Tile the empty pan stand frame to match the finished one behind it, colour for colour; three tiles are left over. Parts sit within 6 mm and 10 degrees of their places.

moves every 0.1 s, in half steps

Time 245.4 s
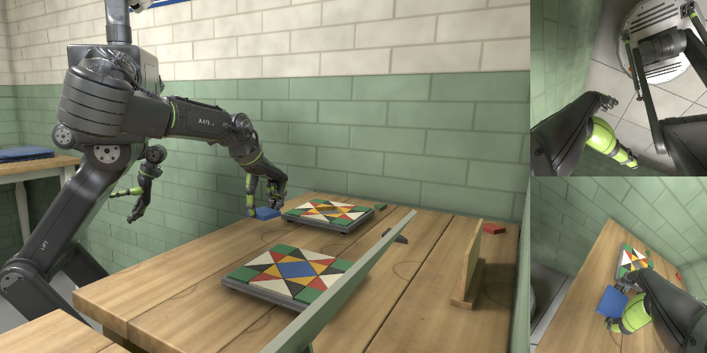C512 R501566466500600500573500568054t515511625i524580625m506580626r490541558l479541552e439503389 L376596563417547470465414464096t515512623i521394624m504394625r487393622l472396602e335533568

R589494544500534500500r500501498l500501498e577540543
R605498551500540500500
R610498554500544500500
R608502554500544498500r499502499
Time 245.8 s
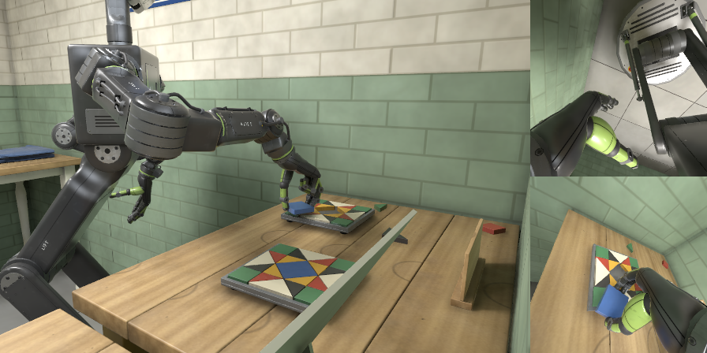C512 R524566477499600500590501543054t515511625i524580625m506580626r490542556l478542551e457513401 L376596563417546470465414464096t515512623i521394624m504394625r487393622l472396602e335533568

R604506553500542498500
R587504544500536498500
R567504535500526498500
R541502520500516498500
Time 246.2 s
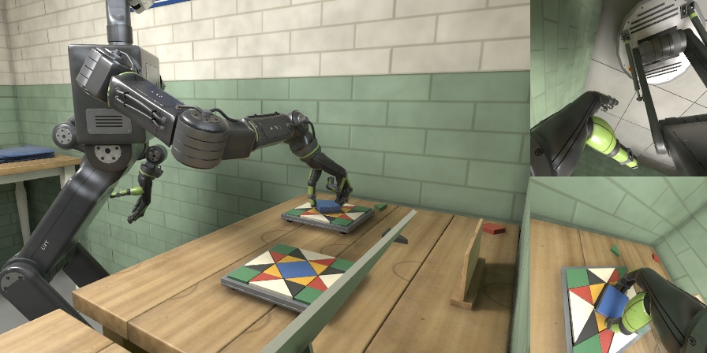C512 R540568485499600501598501522054t515511625i524580625m506580626r490543556l478542551e471519417 L376596563417546470465414464096t515512623i521394624m504394625r487393622l472396602e335533568

R518500508498508498500
R507500503
hold
hold
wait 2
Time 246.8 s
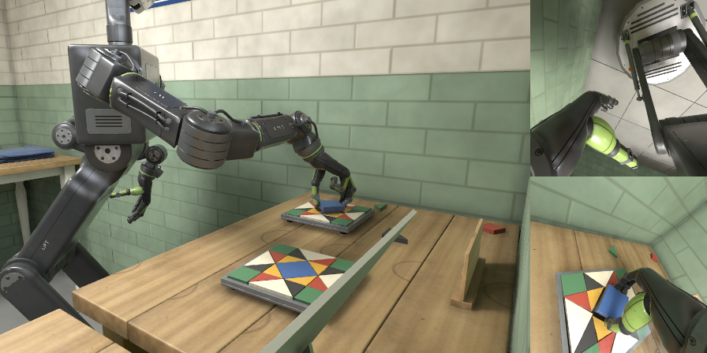C512 R543568486500600500598500518054t515511625i524580625m506580626r490543556l478542551e472520420 L376596563417546470465414464096t515512623i521394624m504394625r487393622l472396602e335533568

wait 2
R498498500
hold
R498498500500502500500
hold
